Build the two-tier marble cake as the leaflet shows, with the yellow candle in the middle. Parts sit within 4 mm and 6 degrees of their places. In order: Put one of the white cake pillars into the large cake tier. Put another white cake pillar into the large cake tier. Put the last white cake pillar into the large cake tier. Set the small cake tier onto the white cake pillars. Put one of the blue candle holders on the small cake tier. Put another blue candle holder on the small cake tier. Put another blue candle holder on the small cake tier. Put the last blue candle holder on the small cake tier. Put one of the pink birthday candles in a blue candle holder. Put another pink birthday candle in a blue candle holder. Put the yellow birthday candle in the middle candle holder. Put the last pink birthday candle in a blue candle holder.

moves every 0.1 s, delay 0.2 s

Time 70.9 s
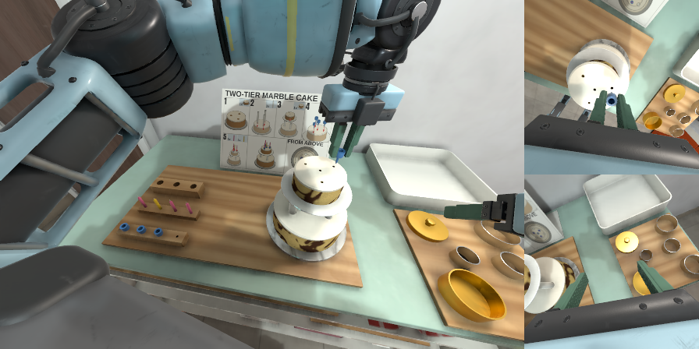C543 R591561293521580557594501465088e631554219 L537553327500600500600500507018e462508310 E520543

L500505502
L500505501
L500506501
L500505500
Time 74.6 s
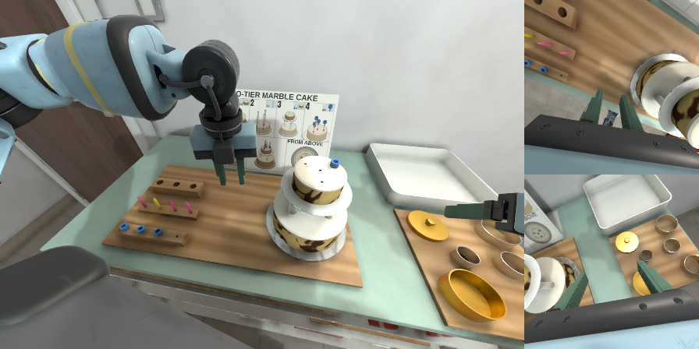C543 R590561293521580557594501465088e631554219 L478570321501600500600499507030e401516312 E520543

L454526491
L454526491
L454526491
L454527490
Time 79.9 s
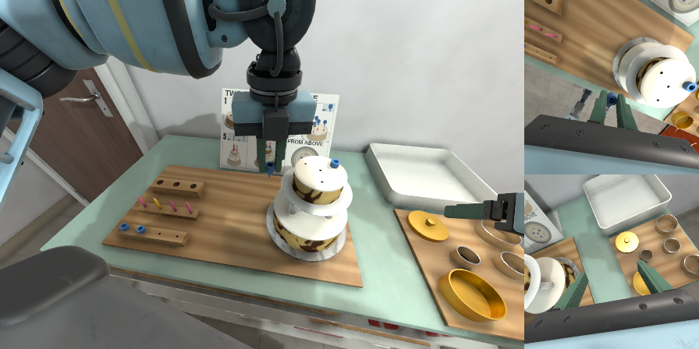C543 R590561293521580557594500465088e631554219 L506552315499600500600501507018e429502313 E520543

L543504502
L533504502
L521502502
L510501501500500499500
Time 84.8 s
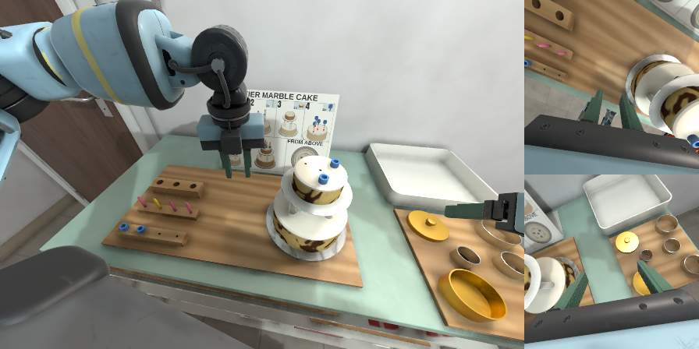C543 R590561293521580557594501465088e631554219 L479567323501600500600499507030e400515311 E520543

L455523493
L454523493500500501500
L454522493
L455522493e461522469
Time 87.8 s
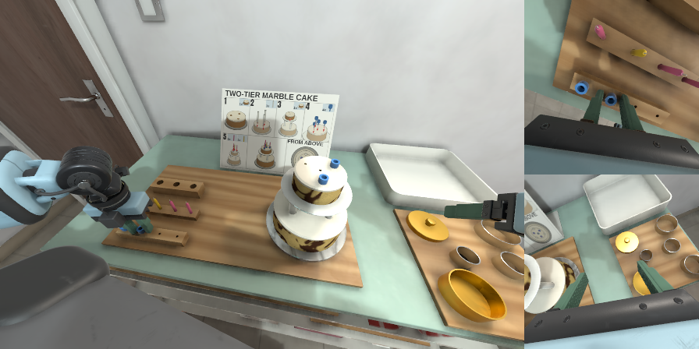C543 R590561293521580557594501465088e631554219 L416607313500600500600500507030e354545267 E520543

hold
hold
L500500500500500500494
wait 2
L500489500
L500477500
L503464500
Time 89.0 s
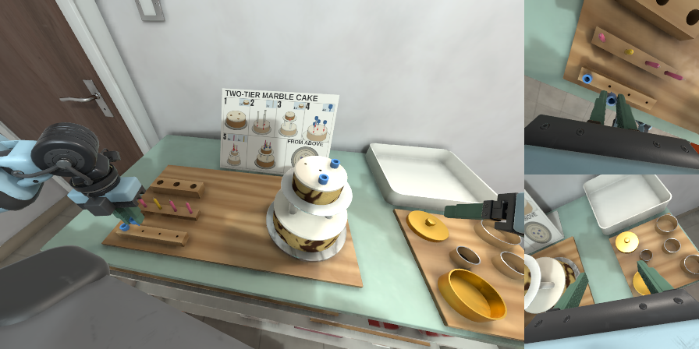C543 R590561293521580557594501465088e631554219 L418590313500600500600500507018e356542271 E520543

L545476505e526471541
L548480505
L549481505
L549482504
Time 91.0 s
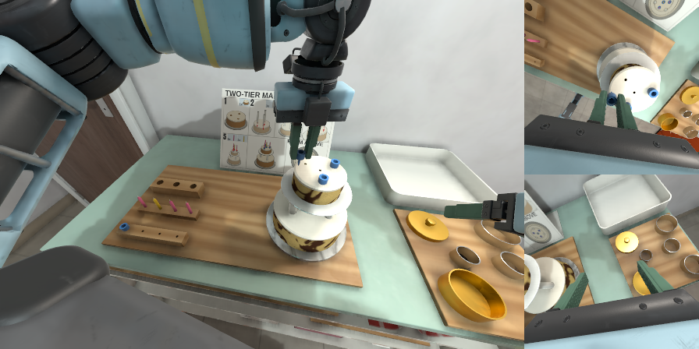C543 R590561293521580557594500465088e631554219 L520552324499600500600501507018e447504313 E520543

L510502501e510501498
L503500501500500499500
hold
L500500500
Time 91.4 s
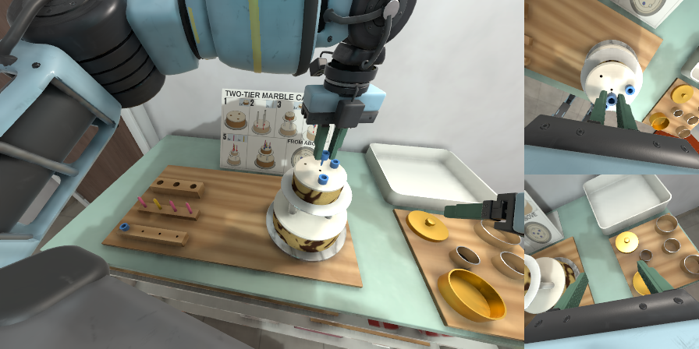C543 R590561293521580557594501465088e631554219 L528553325500600500600500507018e453505312 E520543

hold
hold
hold
hold
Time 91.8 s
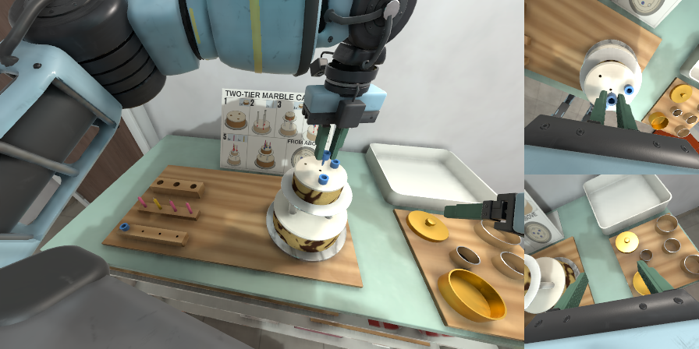C543 R590561293521580557594501465088e631554219 L529553325500600500600500507018e453506312 E520543

L500501500
L500503500
L499505500
L499506500
L500505500
L500505500
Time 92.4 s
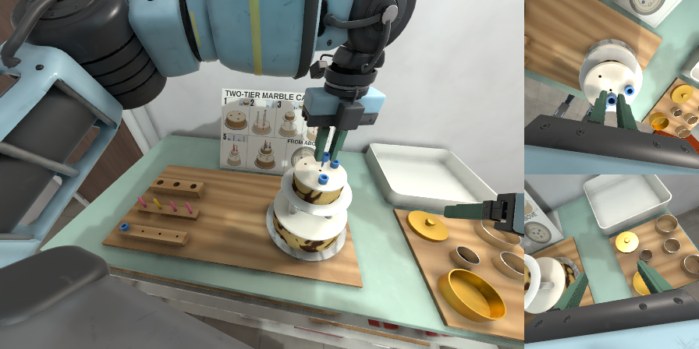C543 R590561293521580557594501465088e631554219 L528555325500600500600500507018e452506313 E520543

L500505499
L500505500
L500505500
L500506500
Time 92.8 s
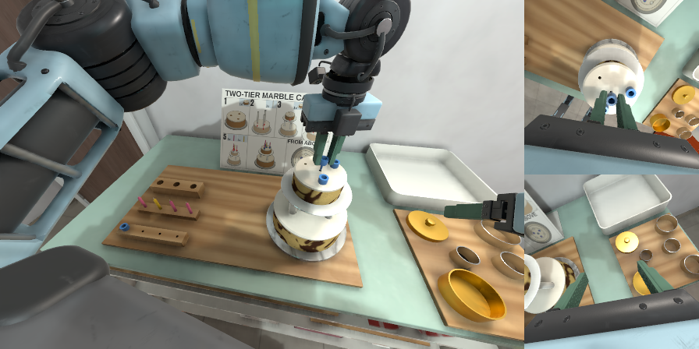C543 R590561293521580557594501465088e631554219 L528557325500600500600500507018e452507313 E520543

L500506500
L500505500
L500505500
L500505500
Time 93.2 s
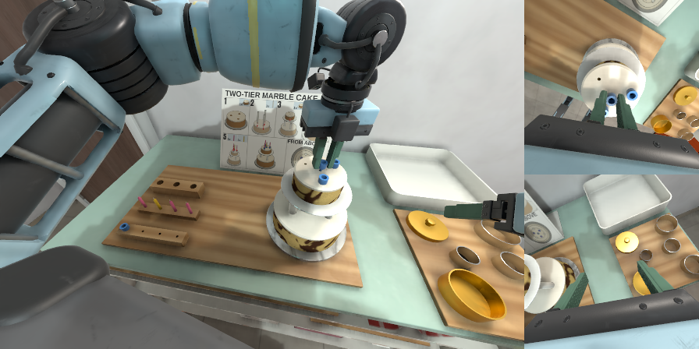C543 R590561293521580557594501465088e631554219 L528559325500600500600500507018e452508314 E520543

L500504500
L500502500
hold
hold
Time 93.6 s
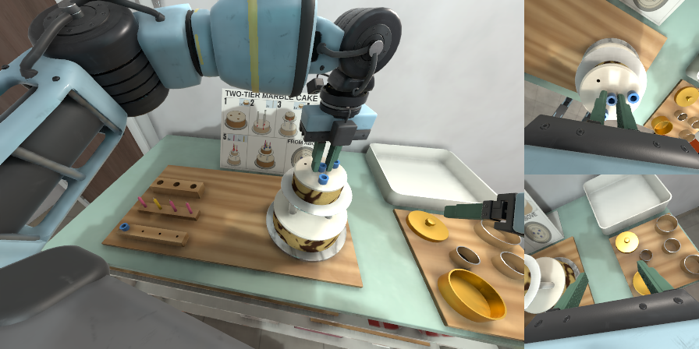C543 R590561293521580557594501465088e631554219 L528561325500600500600500507018e452509314 E520543

L500500500500500500510
L500500500500500500507
hold
hold
L500495500
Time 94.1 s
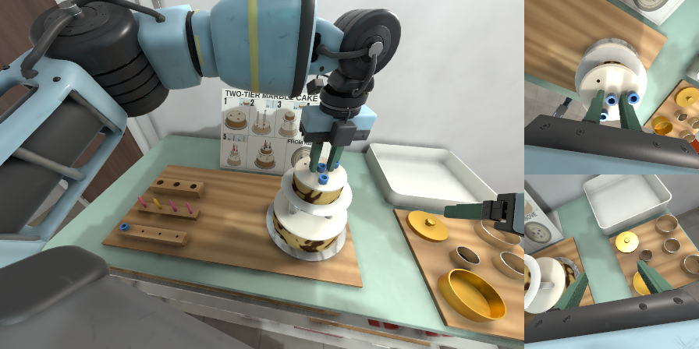C543 R590561293521580557594501465088e631554219 L528561325500600500600500507025e452509314 E520543

L500487500
L494482501
L481482503
L466488505e468491502
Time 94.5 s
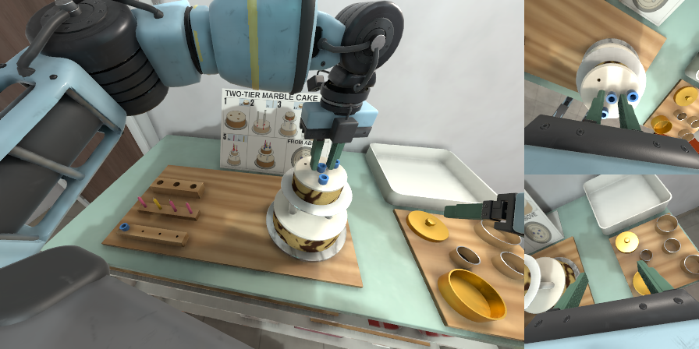C543 R590561293521580557594501465088e631554219 L528558325500600500600500507025e451507314 E520543

L454496506
L448504505500500500505
L447510502
L448516498e449509500
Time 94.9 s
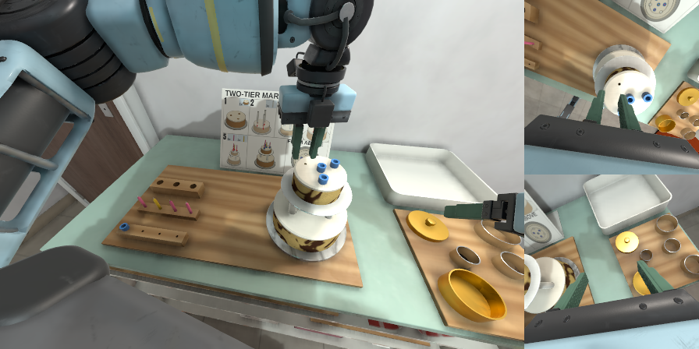C543 R590561293521580557594501465088e631554219 L512554327500600500600500507027e433506315 E520543

L449520496e450511497
L450521495e451512494
L451522494e453514491
L450522494e453516488
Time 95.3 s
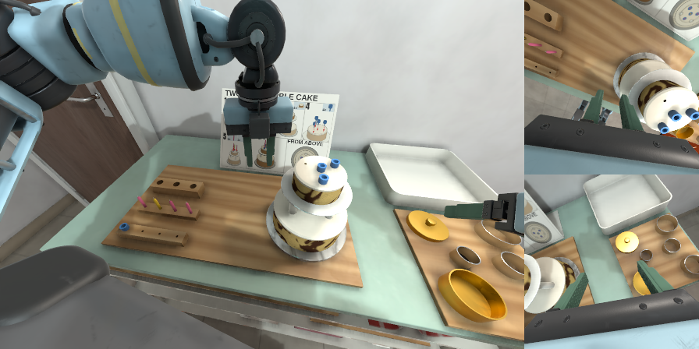C543 R590561293521580557594501465088e631554219 L492560326501600501600499507030e416509315 E520543

L450522494
L450522495
L450522495
L450522494
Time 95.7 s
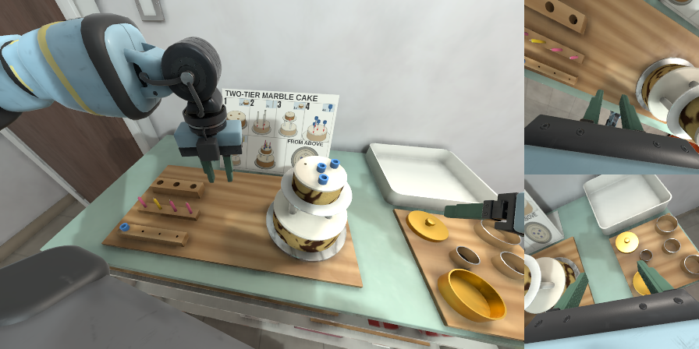C543 R590561293521580557594501465088e631554219 L468571323501600500600499507030e389519307 E520543

L451522494
L450522494500500501500
L451521494
L450521494
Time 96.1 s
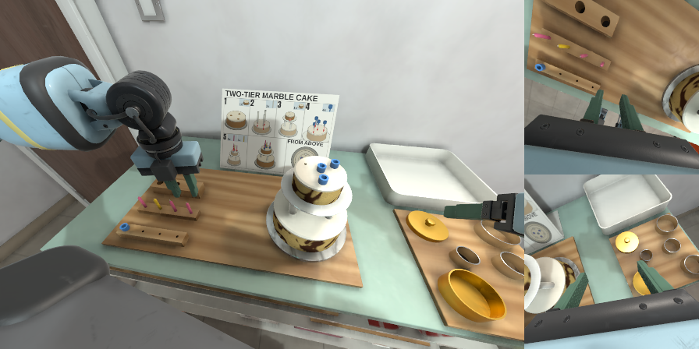C543 R590561293521580557594501465088e631554219 L446580320501600500600499506030e371530294 E520543

L450522495
L450522495
L451522494
Re500500501 L454520494e484522457
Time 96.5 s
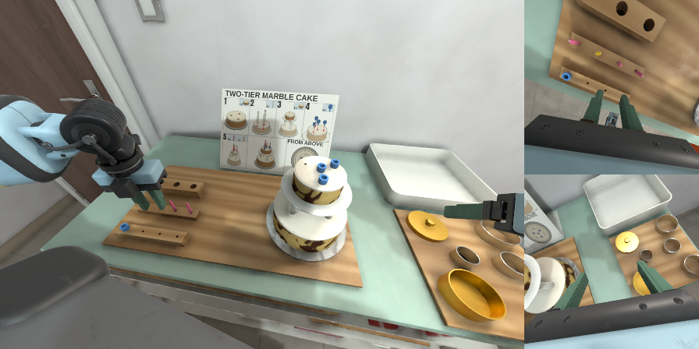C543 R590561293521580557594501465088e632554219 L425590318501600500600499506030e357541275 E520543

L461517495e489519464
L472512497e494513475
L484507498
L493503500
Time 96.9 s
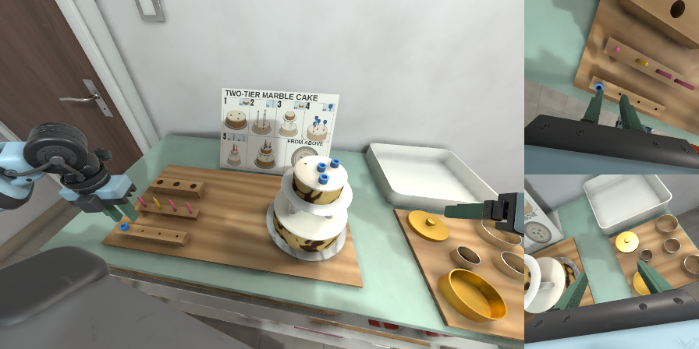C543 R590561293521580557594501465088e632553219 L406598315501600500600499506030e352548259 E520543

hold
hold
L500500500
hold
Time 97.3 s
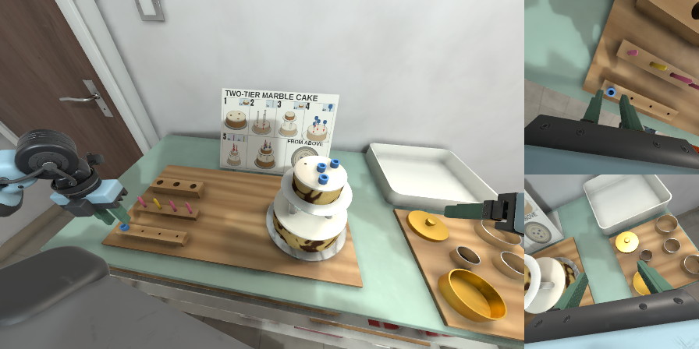C543 R590561293521580557594501465088e631554219 L403599315500600500600500506030e352549258 E520543

hold
L500506500
L500512500
L500515500
L500515500
L500511500
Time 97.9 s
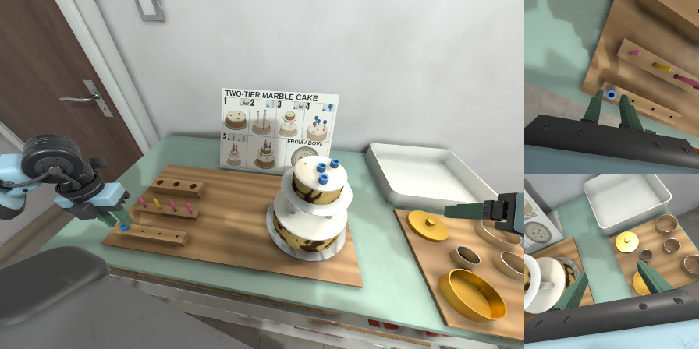C543 R590561293521580557594501465088e631554219 L403603315500600500600500506030e352549257 E520543

L500507500
hold
hold
hold
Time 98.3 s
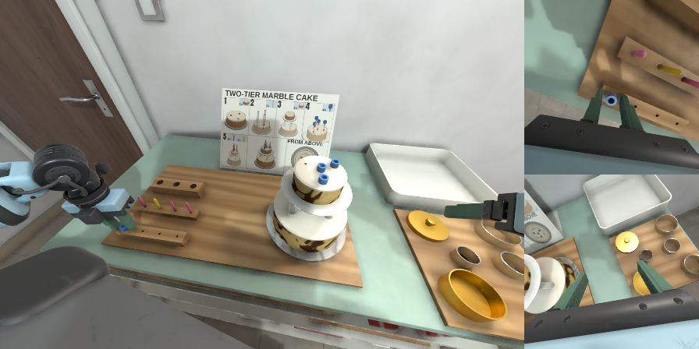C543 R590561293521580557594501465088e631554219 L403607315500600500600500506030e352548257 E520543

L500500500500500500483
hold
hold
hold
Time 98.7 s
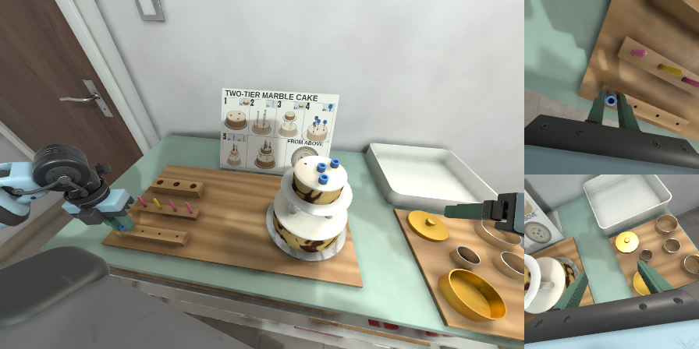C543 R590561293521580557594501465088e631554219 L403607315500600500600500506018e352548257 E520543

hold
L500500500500500500494
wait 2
L500489500
L500476500
L503462500
L508454500e504498513
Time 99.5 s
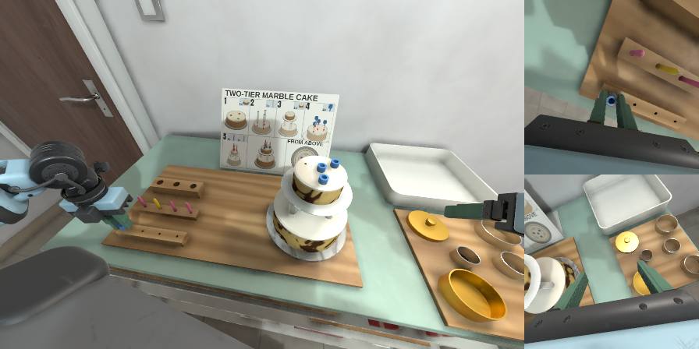C543 R590561293521580557594501465088e632554219 L403603315500600500600500506018e352548257 E520543

L519454502
L531460504
L542469506
L548476507
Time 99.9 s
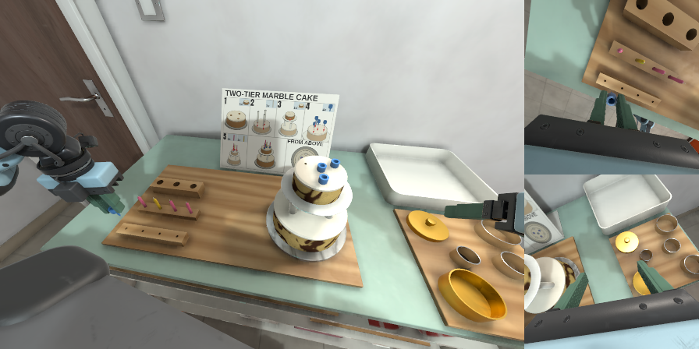C543 R590561293521580557594501465088e632554219 L411583316500600500600500506018e354544267 E520543

L550481507
L551482506
L551482506e532471540
L551481506e535468536
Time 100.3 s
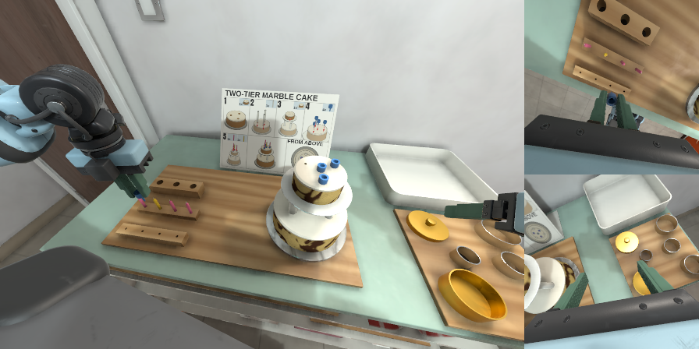C543 R590561293521580557594500465088e631554219 L432573319499600500600501506018e364533286 E520543

L550481506
L550481506
L550482506
L550482507e544477523
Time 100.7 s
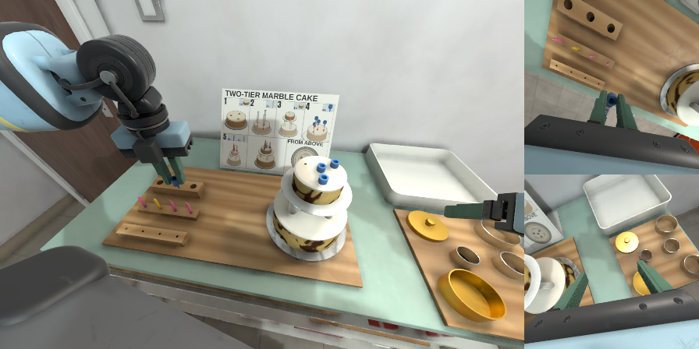C543 R590561293521580557594500465088e631554219 L454566321499600500600501507018e381520301 E520543

L550482507e546477519
L550481506e547480516
L551482506e548484514
L551483506e549486511
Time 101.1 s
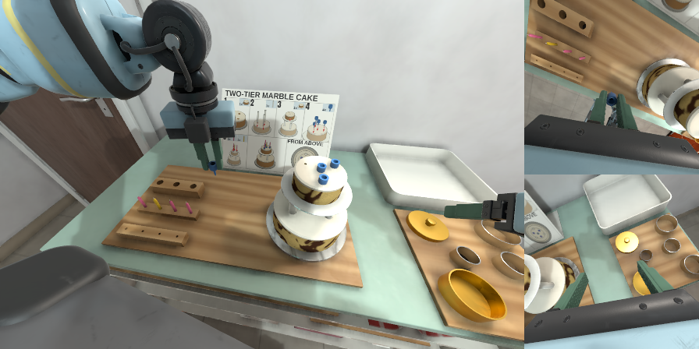C543 R590561293521580557594500465088e631554219 L476557324499600500600501507018e401511310 E520543

L551487507e550488508
L552492507e551492506
L552498506e552496504
L551501506500500499500e550498501
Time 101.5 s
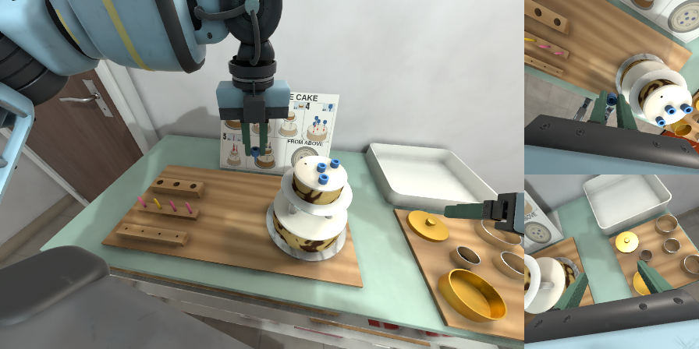C543 R590561293521580557594500465088e631554219 L496552327499600500600501507018e418506314 E520543

L545504506
L536504505
L523503504
L511501502
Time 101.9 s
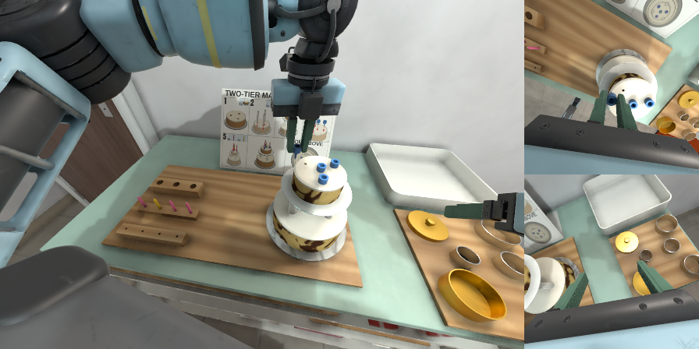C543 R590561293521580557594501465088e631554219 L518553330500600500600500507018e443506314 E520543

L504500501
hold
hold
hold
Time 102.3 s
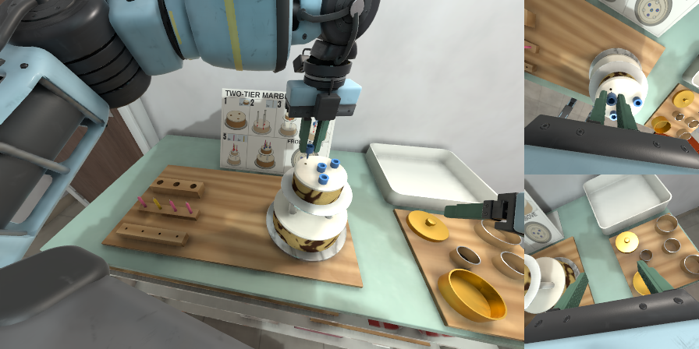C543 R590561293521580557594501465088e631554219 L521553330500600500600500507018e446506314 E520543

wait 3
L499502500
L499504500
L499505500
L500505500
L500505500
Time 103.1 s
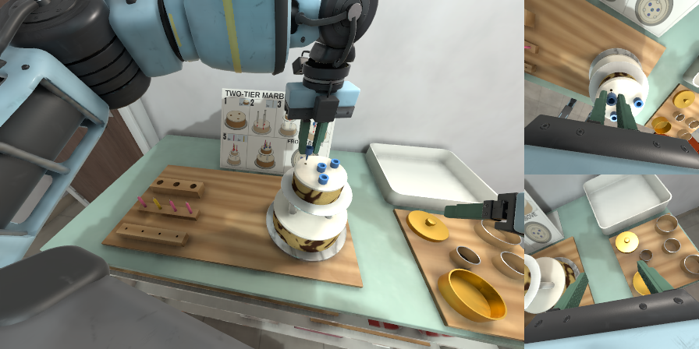C543 R590561293521580557594501465088e631554219 L521554330500600500600500507018e446507314 E520543

L500505500
L500505500
L500506500
L500506500
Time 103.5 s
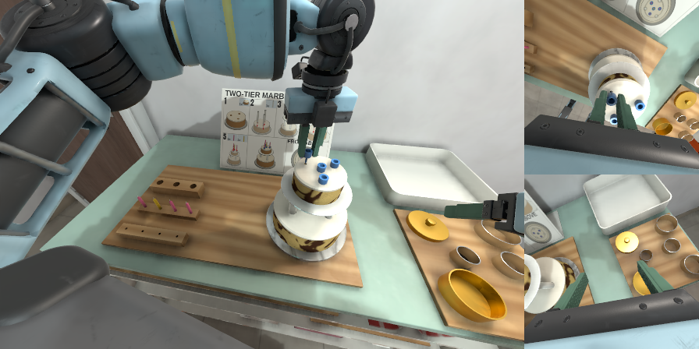C543 R590561293521580557594501465088e631554219 L521556330500600500600500507018e446508315 E520543

L500505499
L500505499
L500505500
L500506501
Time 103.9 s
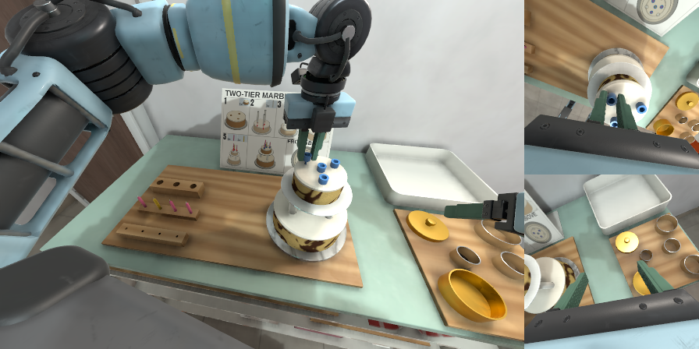C543 R590561293521580557594501465088e631554219 L521559330500600500600500507018e445509316 E520543

L500506500
L500504500
hold
hold
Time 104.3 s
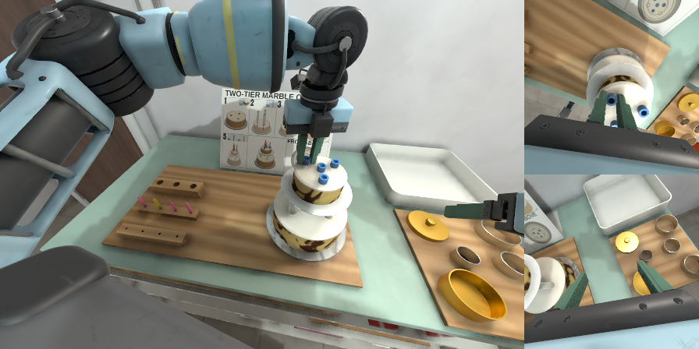C543 R590561293521580557594501465088e631554219 L521561330500600500600500507018e445510316 E520543

L500500500500500500510
L500500500500500500507
hold
hold
L500498500
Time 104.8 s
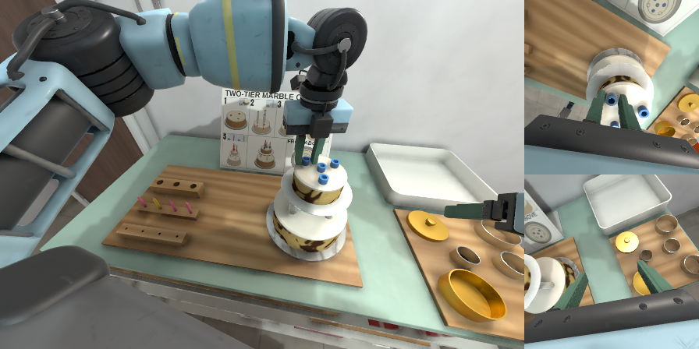C543 R590561293521580557594501465088e631554219 L521561330500600500600500507025e445510316 E520543

L500491500
L498484499
L489482498
L478485496500500500497
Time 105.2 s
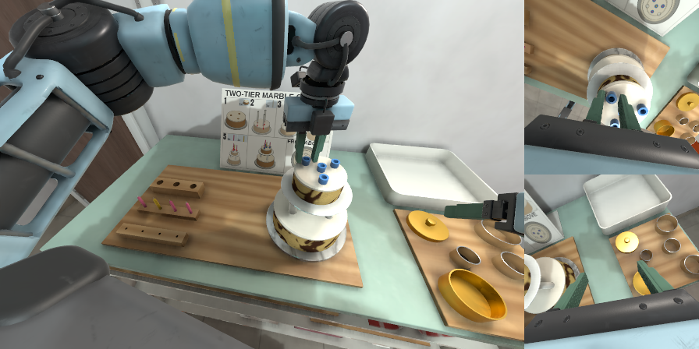C543 R590561293521580557594501465088e631554219 L521557330500600500600500507025e445509315 E520543

L465494495e465493500
L456504495e456499501
L454515498e455507502
L456523500e456512501
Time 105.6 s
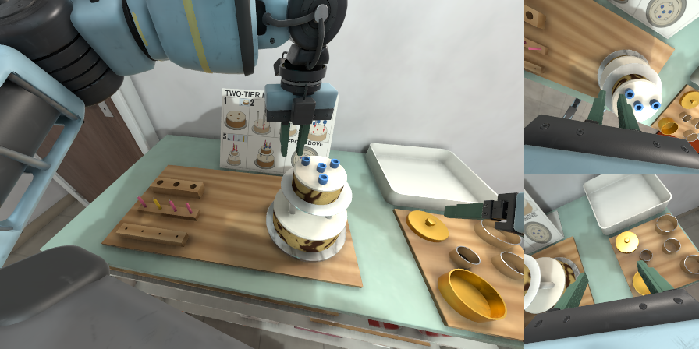C543 R590561293521580557594501465088e631554219 L510554328501600500600499507022e436506315 E520543

L457526501e459513499
L458527501
L457527501
L457527502
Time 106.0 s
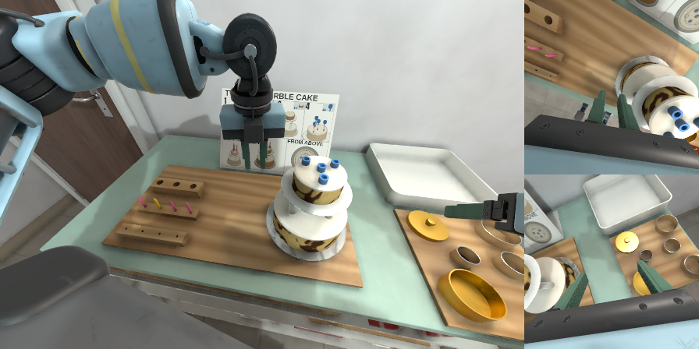C543 R590561293521580557594501465088e631554219 L488565328501600500600499507022e412512315 E520543

L458527502
L458527501e463516487
L458526501500500501500
L458526501
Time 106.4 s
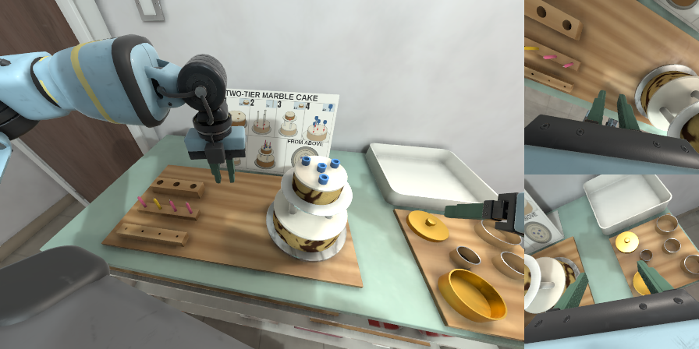C543 R590561293521580557594501465088e632554219 L472576328501600500600499507022e398519312 E520543

L458527502
L459526502
L465522501
L474516500
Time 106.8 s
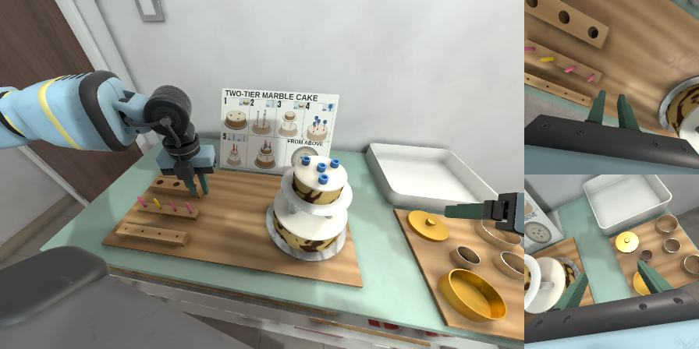C543 R590561293521580557594501465088e631554219 L453587329500600500600500507022e383527305 E520543

L484510501
L492505501
L497502501
hold
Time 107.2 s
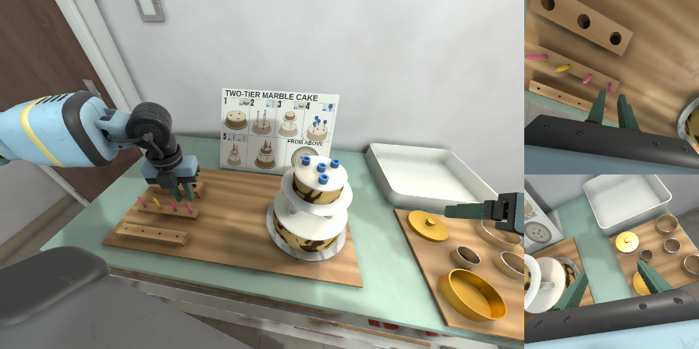C543 R590561293521580557594501465088e631554219 L443593329500600500600500506022e373533297 E520543

hold
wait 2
L500509499e500500500
L500520499e500503501
L500526500e501506502
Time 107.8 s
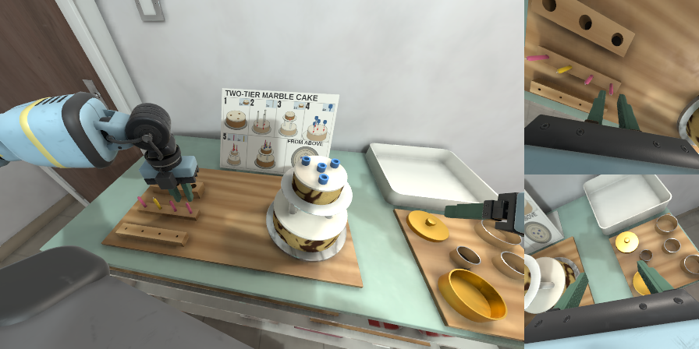C543 R590561293521580557594501465088e631554219 L443594329500600500600500507022e373533297 E520543

L500528501e501507503
L500522500e501506502
L500512500
L500505500
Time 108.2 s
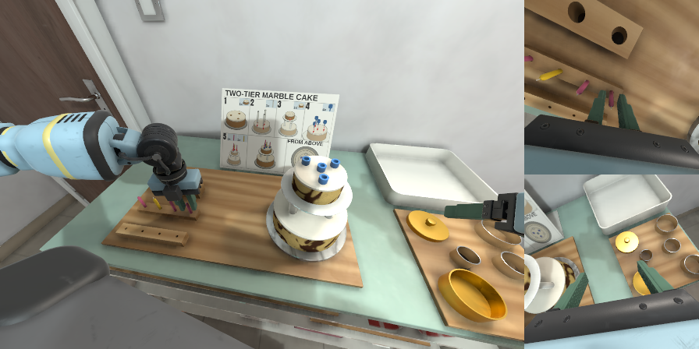C543 R590561293521580557594501465088e631554219 L443605329500600500600500506022e374535298 E520543

hold
hold
L500500500500500500484
hold
hold
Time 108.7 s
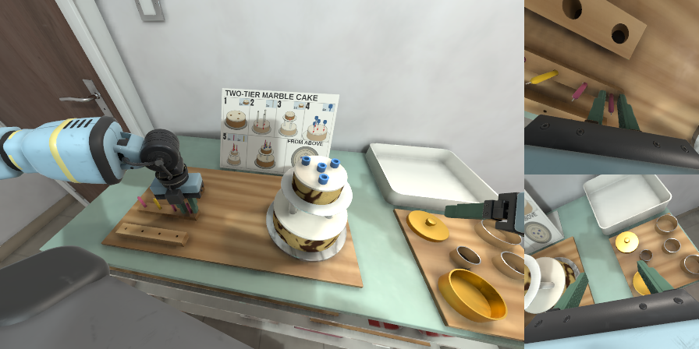C543 R590561293521580557594501465088e631554219 L443607329500600500600500506022e374536299 E520543

hold
hold
hold
L500488500
L500475500
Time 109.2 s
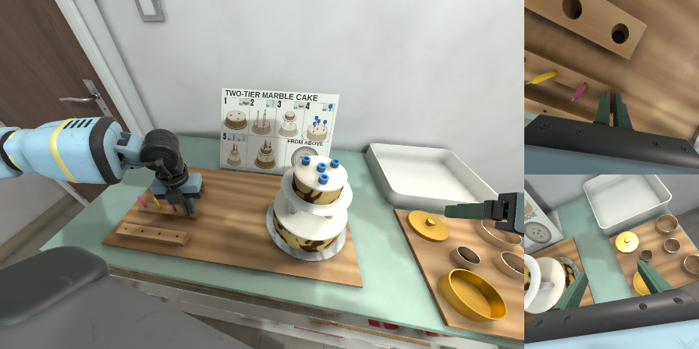C543 R590561293521580557594501465088e631554219 L443607329500600500600500506007e374536299 E520543

L502461500
L507452499
L518451499e512478508
L529456499
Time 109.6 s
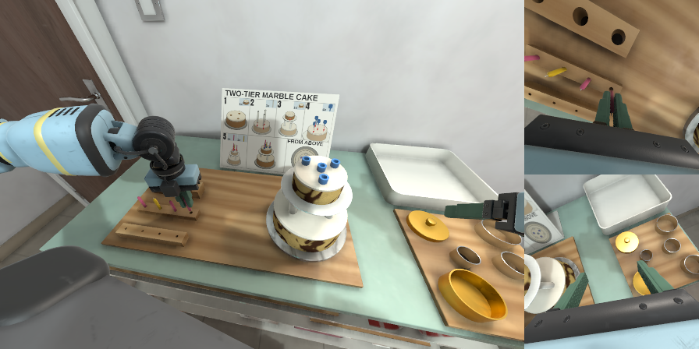C543 R590561293521580557594501465088e631554219 L443597329500600500600500507007e374534298 E520543

L539463500
L545469499
L547472499e539477520
L547473499e542476517
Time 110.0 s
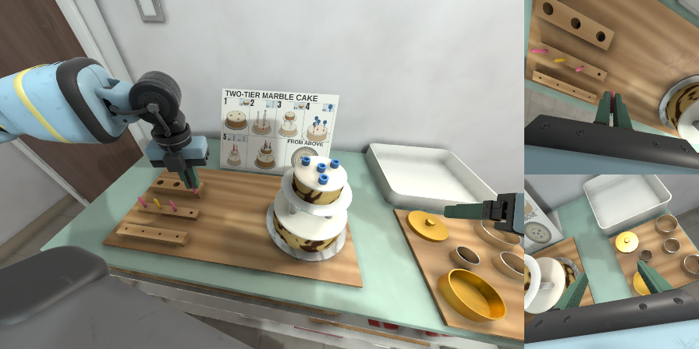C543 R590561293521580557594501465088e631554219 L457577329500600500600500507007e387522306 E520543

L548473499e545478515
L548473499e544481512
L548473500e545480508
L547473499
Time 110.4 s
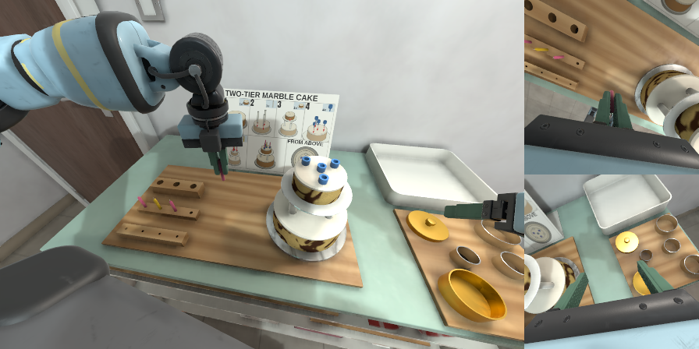C543 R590561293521580557594500465088e631554219 L478565329499600500600501507007e406512313 E520543

L548474499
L549475499
L550480499
L552485499
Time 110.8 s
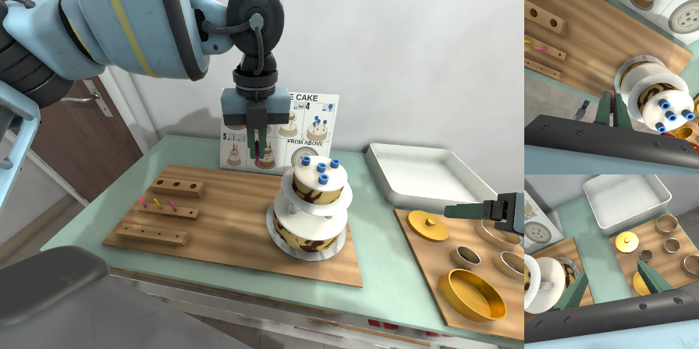C543 R590561293521580557594500465088e631554219 L496554329499600500600501507007e421507315 E520543

L554493499e555496493
L553499500e553499490
L547503500e548504490
L538504500e539505490
